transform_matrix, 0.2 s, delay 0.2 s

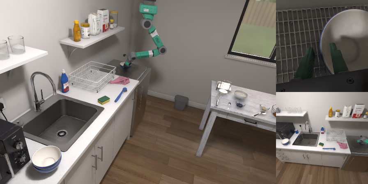R 50 212 932, 38 47 -80, 92 -29 26, 30. Base. Camera -2177 136 1897, 86 -5 -51, 0 -99 10
matrix: 0.113 0.920 0.376 0.050 0.834 -0.293 0.468 0.212 0.540 0.261 -0.800 0.932; gripper: 0.030
base: 0.000 0.000 0.000

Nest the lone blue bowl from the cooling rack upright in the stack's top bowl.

matrix: 0.113 0.920 0.376 0.050 0.834 -0.294 0.467 0.212 0.540 0.260 -0.800 0.932; gripper: 0.004
